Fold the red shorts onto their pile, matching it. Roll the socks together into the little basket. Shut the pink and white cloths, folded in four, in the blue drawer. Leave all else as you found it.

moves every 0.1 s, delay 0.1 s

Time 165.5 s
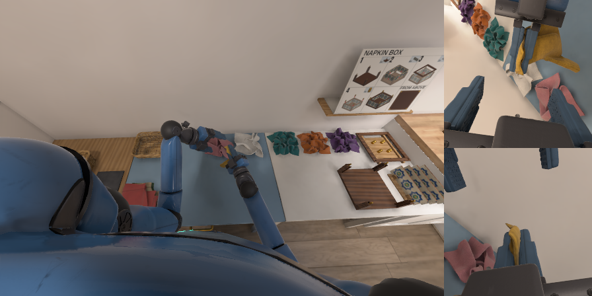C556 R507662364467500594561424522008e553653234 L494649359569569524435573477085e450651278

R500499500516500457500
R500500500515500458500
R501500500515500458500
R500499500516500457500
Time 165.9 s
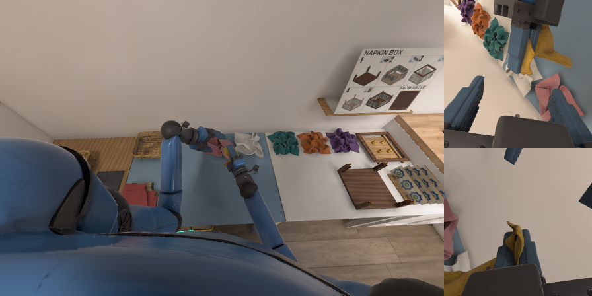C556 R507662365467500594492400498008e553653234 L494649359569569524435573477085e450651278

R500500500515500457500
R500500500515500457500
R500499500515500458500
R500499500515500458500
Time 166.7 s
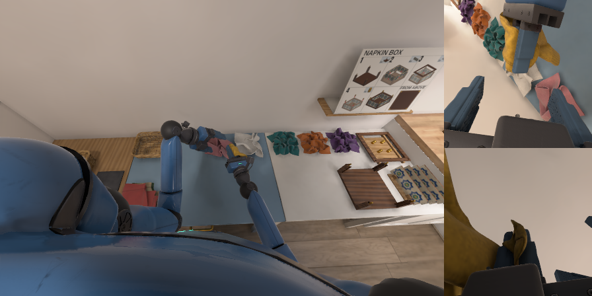C556 R507662365468500595407482468008e553653234 L494649359569569524435573477085e450651278

R500499500515500458500
R500500500515500457500
R500500500515500457500
R500500500515500458500
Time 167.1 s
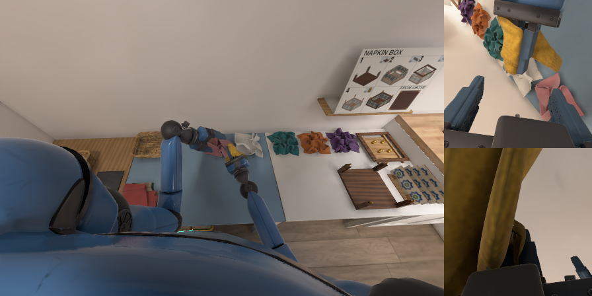C556 R507662365467500594418550471008e553653234 L494649359569569524435573477085e450651278

R500499500515500457500
R500499500515500457500
R500500499515500458500
R500500499515500458500
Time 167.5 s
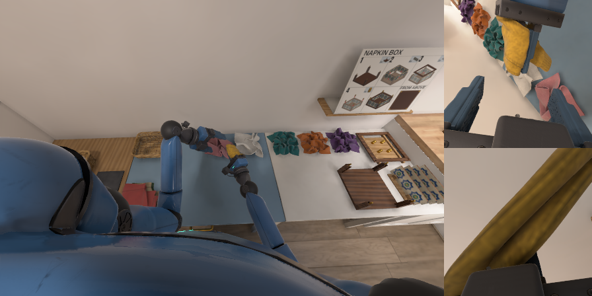C556 R507662365467500594467594488008e553653234 L494649359569569524435573477085e450651278

R500500500515500457500
R500500500515500457500
R500500500515500457500
R500499500515500458500
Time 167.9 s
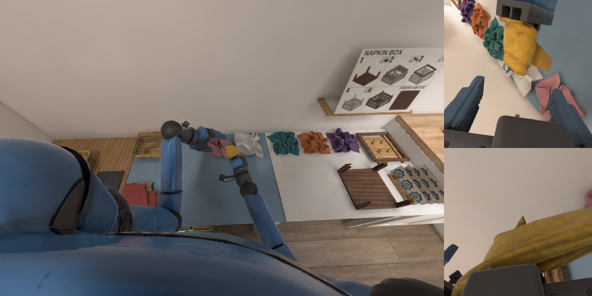C556 R507662365467500594532594511008e553653234 L494649359569569524435573477085e450651278

R501499500515500458500
R501500500514500460500
R500500500509500476500
R500500500503500492500
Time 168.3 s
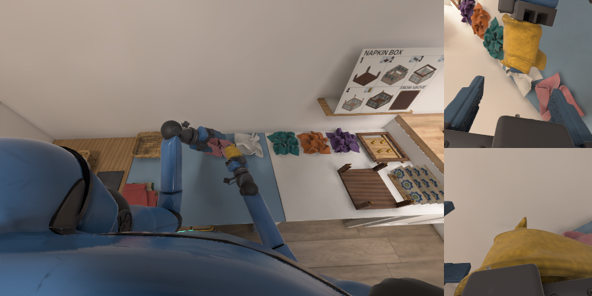C556 R507662365467500594583548529008e553653234 L494649359569569524435573477085e450651278

hold
hold
hold
hold
hold
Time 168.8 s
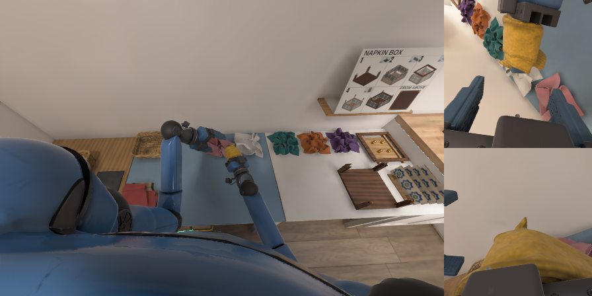C556 R507662365467500594584545529008e553653234 L494649359569569524435573477085e450651278

hold
R500499500506500483500
R500499500513500465500
R500500500515500459500
R500500500514500459500
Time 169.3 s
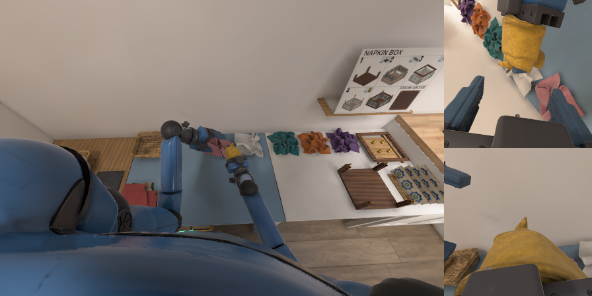C556 R507662365467500594594511533008e553653234 L494649359569569524435573477085e450651278

R500500500514500459500
R500500499515500459500
R500499499515500459500
R501499500514500459500
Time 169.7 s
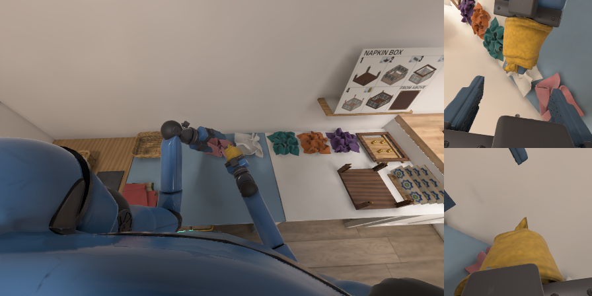C556 R507662364467500594580446528008e553653234 L494649359569569524435573477085e450651278

R501500500514500460500
R500500500515500460500
R500500500515500459500
R500499500515500459500
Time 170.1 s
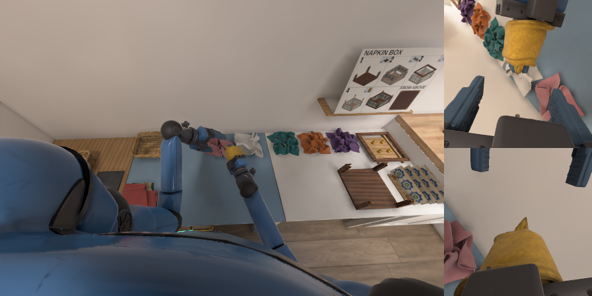C556 R507662365467500594532406511008e553653234 L494649359569569524435573477085e450651278

R500499500515500459500
R500500500514500459500
R500500500514500460500
R500499500515500460500
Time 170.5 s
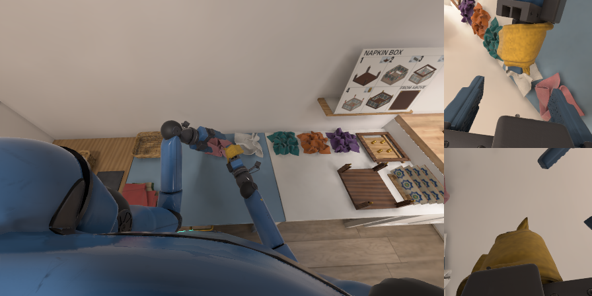C556 R507663365467500594469405490008e553653234 L494649359569569524435573477085e450651278

R500499500515500459500
R500500500515500459500
R500500500515500459500
R500500500514500460500
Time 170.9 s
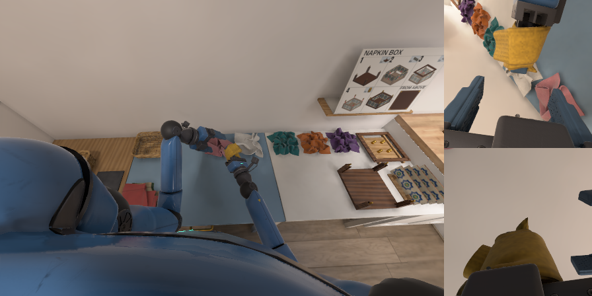C556 R507662365467500594420446472008e553653234 L494649359569569524435573477085e450651278

R500499500514500460500
R500499500515500459500
R500499500515500459500
R500500499513500462500
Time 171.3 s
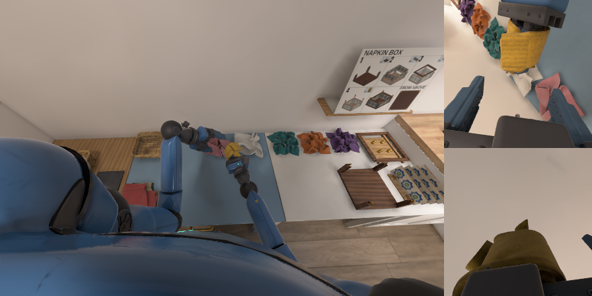C556 R507662365467500595406510467008e553653234 L494649359569569524435573477085e450651278

R500500499508500477500
hold
R500500500500500499500
hold
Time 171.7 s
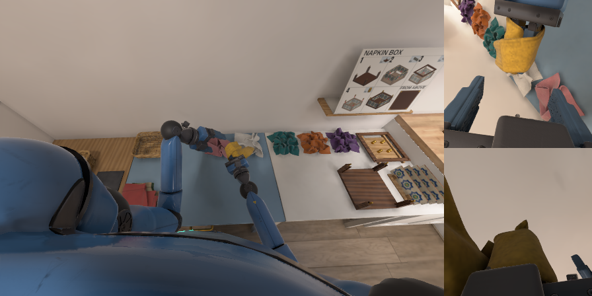C556 R507662365467500595413539470008e553653234 L494649359569569524435573477085e450651278

hold
hold
hold
hold
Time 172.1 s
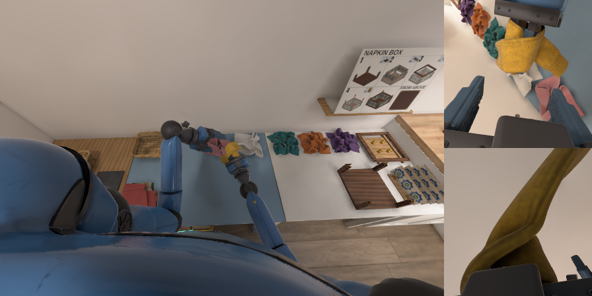C556 R507662365467500595413539470008e553653234 L494649359569569524435573477085e450651278

hold
hold
hold
hold
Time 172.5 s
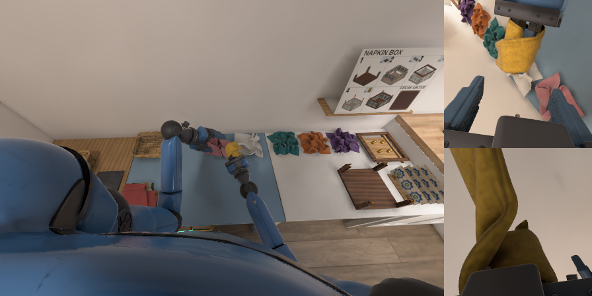C556 R507662365467500595413539470008e553653234 L494649359569569524435573477085e450651278

hold
hold
hold
hold
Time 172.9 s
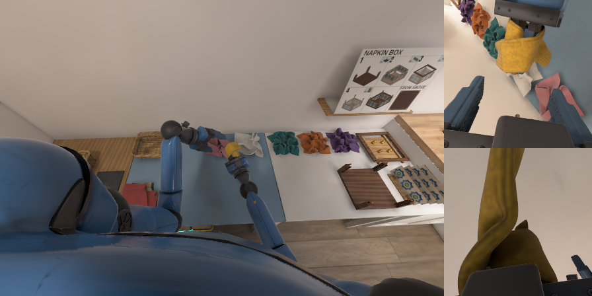C556 R507662365467500595413539470008e553653234 L494649359569569524435573477085e450651278

hold
hold
hold
hold
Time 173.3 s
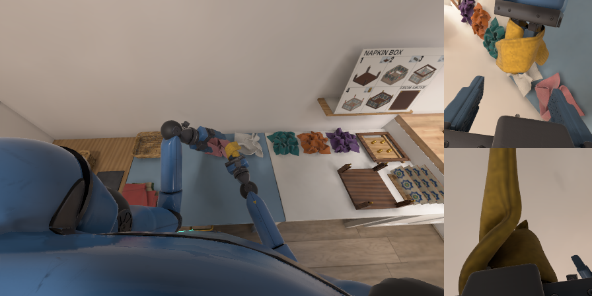C556 R507662365467500595413539470008e553653234 L494649359569569524435573477085e450651278

hold
hold
hold
hold
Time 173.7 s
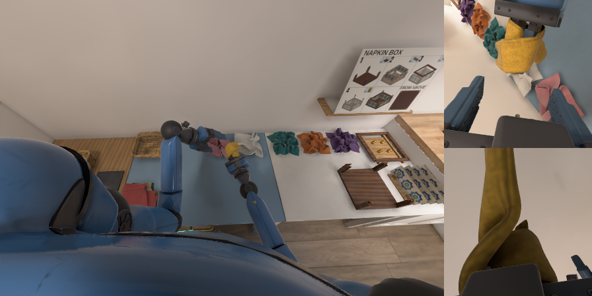C556 R507662365467500595413539470008e553653234 L494649359569569524435573477085e450651278

hold
hold
hold
hold
